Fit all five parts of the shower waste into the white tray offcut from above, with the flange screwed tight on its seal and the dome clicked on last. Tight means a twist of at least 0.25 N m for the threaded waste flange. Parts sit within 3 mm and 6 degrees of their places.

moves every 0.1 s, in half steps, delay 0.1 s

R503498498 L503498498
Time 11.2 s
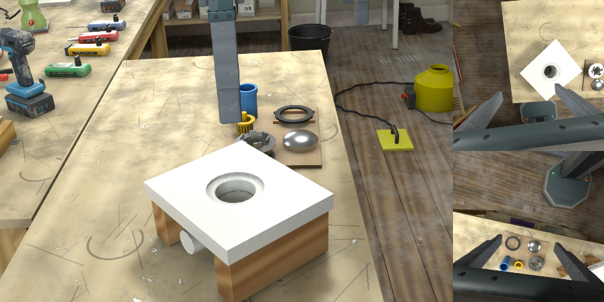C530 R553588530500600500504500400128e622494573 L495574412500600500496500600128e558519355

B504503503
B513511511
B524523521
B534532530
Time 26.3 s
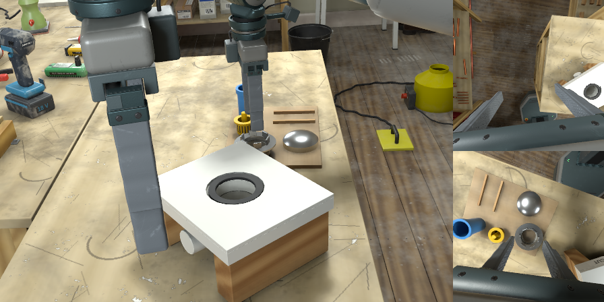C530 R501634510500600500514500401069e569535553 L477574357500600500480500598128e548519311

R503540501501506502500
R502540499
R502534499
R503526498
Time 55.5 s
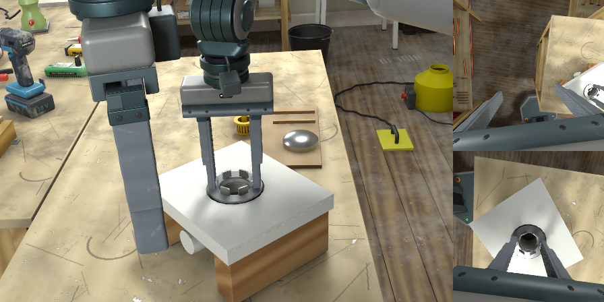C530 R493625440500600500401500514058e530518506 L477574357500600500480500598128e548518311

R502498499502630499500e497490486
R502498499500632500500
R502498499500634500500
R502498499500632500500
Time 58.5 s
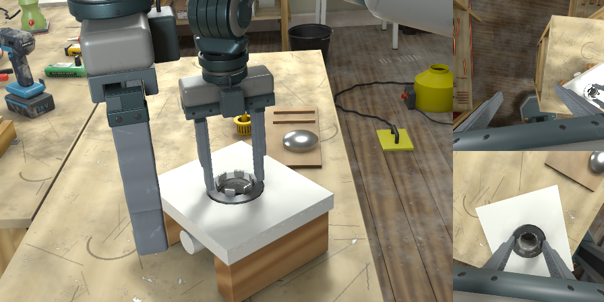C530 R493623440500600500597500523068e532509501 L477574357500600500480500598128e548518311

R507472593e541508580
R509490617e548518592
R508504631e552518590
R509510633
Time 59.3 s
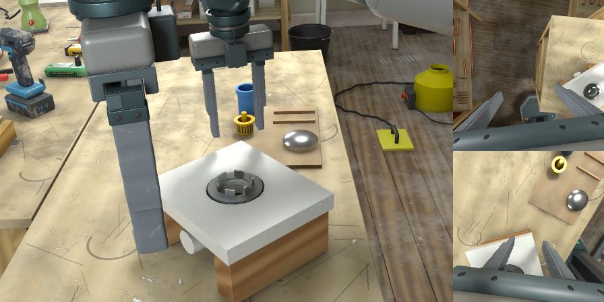C530 R495620479500600499597500523068e553516534 L477574357500600500480500598128e548518311

R510510635e563550574
R510512635e563552570
R510512635503502501500e560552560
R509510633
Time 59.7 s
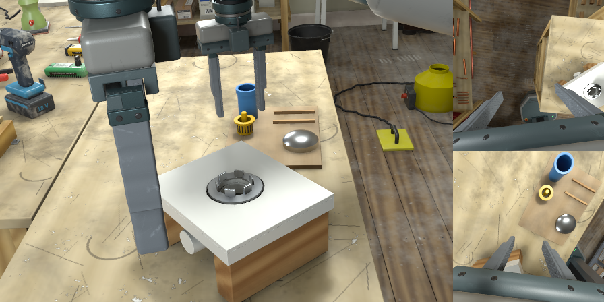C530 R496622500500600499597500523068e562523545 L477574357500600500480500598128e548518311

R509510633
R509510633
R509510633
R511510632e540550530
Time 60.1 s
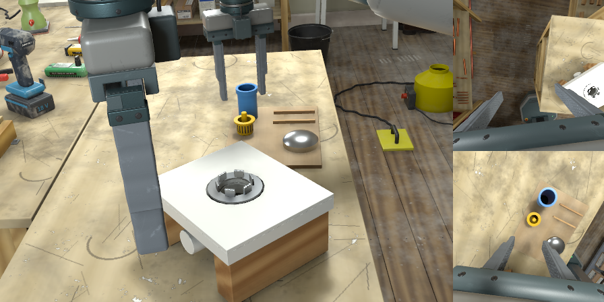C530 R497624523500600499597500523068e573532554 L477574357500600500480500598128e548518311

R510510621e532546523
R507512604e523540517
R505514578e511522507
R504512551
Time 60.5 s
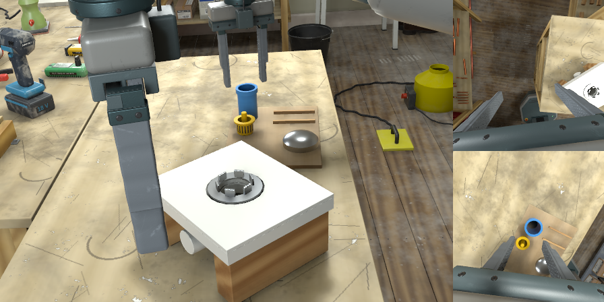C530 R498627544500600499597500523068e580541559 L477574357500600500480500598128e548518311

R505508525503500501500
R503502510
hold
hold
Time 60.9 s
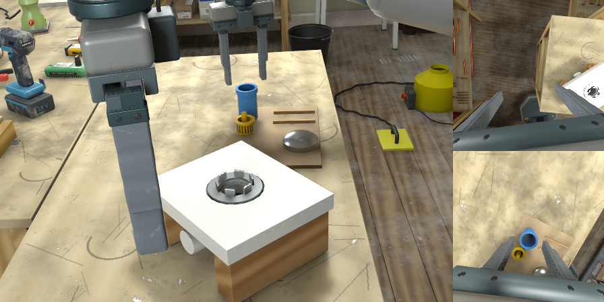C530 R498629551500600500597500523068e582543560 L477574357500600500480500598128e548518311

hold
R503496498500500500460
R503500498500500500460
R503506498500500500460
R503510498500500500473
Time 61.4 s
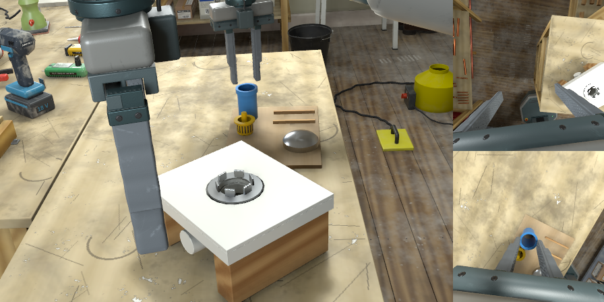C530 R498629551500600500597500523027e581543560 L477574357500600500480500598128e548518311

R503512498
R503512498
R503510498
R503510498
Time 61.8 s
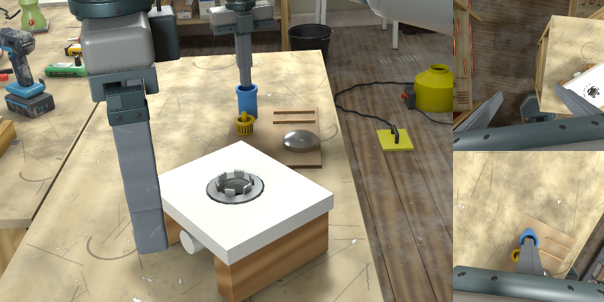C530 R498632551500600500597500523000e581543560 L477574357500600500480500598128e548518311

R503510498
R503512498
R503512498
R503512498
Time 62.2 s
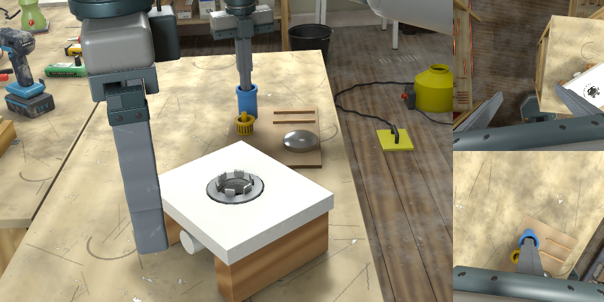C530 R498634551500600500597500523000e580543560 L477574357500600500480500598128e548518311

R503510498
R504512500
R504512500
R504512500
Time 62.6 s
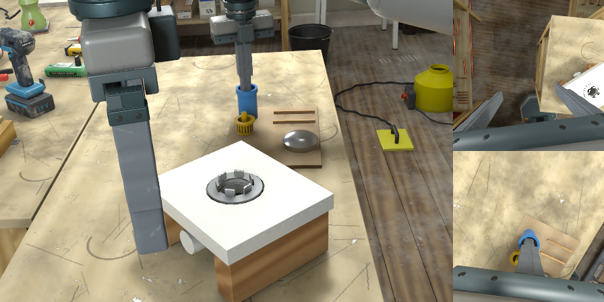C530 R498637551500600500597500523000e579543559 L477574357500600500480500598128e548518311

R503510498
R503510498
R503510498
R503506498
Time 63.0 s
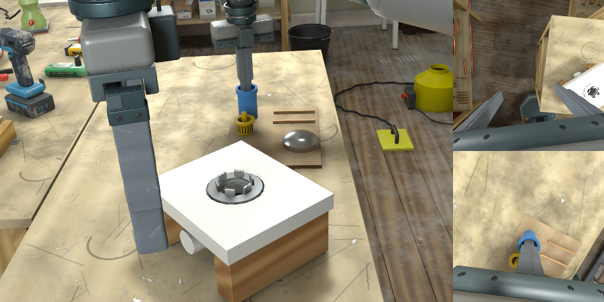C530 R498639551500600500597500523000e579543559 L477574357500600500480500598128e548518311

hold
hold
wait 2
R503496498500500500513
hold
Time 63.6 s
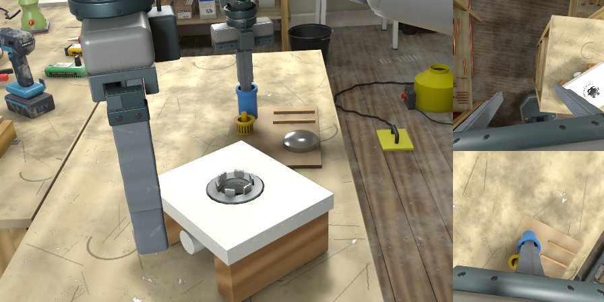C530 R498640551500600500597500523000e578543559 L477574357500600500480500598128e548518311

hold
hold
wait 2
R503480498
R504460495
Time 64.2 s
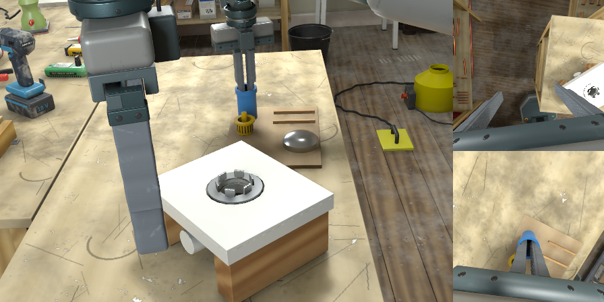C530 R498640551500600500597500523010e578543559 L477574357500600500480500598128e548518311

R503428489
R503404477
R501390458e503476498
R502390435e495462491
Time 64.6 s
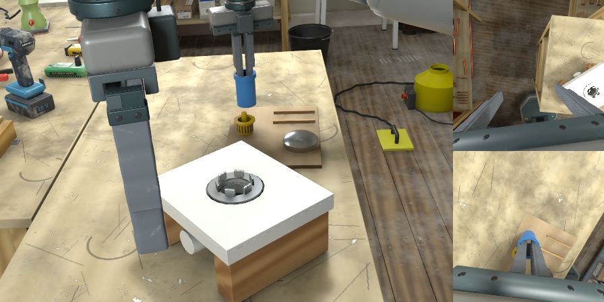C530 R498628549500600500597500523010e580542560 L477574357500600500480500598128e548518311

R501406409e481450483
R500422392
R498444379
R497462370
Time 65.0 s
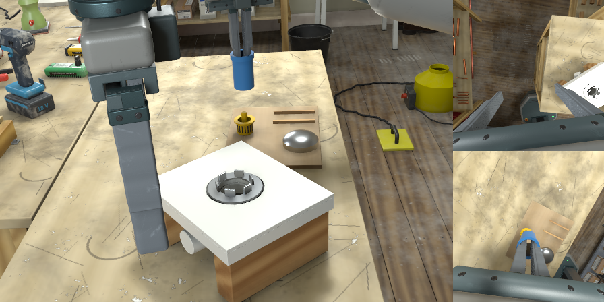C530 R497613534500600500597500523010e579535558 L477574357500600500480500598128e548518311

R498478368500500500500
R497486366e441440449
R498490363e435446443
R498492363e432450438
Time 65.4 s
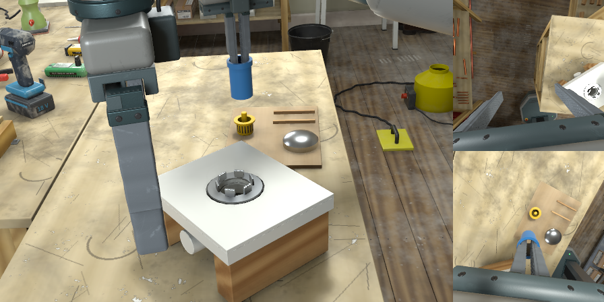C530 R496609511500600501597500523010e571523551 L477574357500600500480500598128e548518311

R497492361e430450430
R495490362e428452423
R495490362e428454419
R495490362e430458414
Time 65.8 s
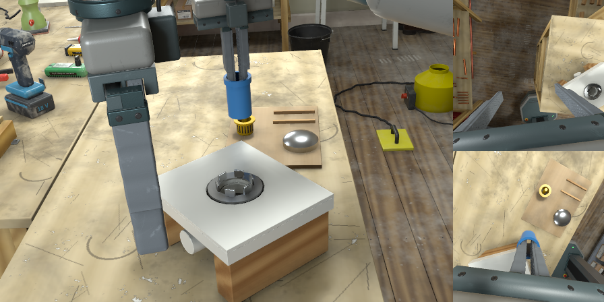C530 R495608485500600501597500523010e557512536 L477574357500600500480500598128e548518311

R498492363e431462408
R498492363e434466404
R496492364e434472402
R497492366
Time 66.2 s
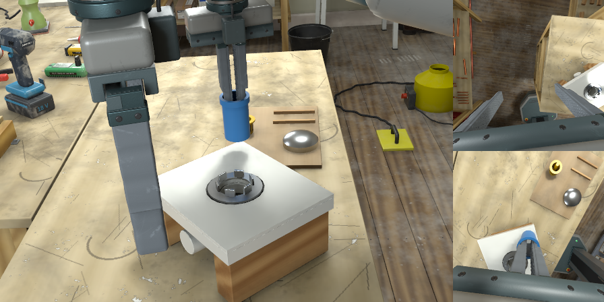C530 R494607465500600501597500523010e549506524 L477574357500600500480500598128e548518311

R497494377
R498498393e451500422
R498502420e459516449
R501508449e468526472
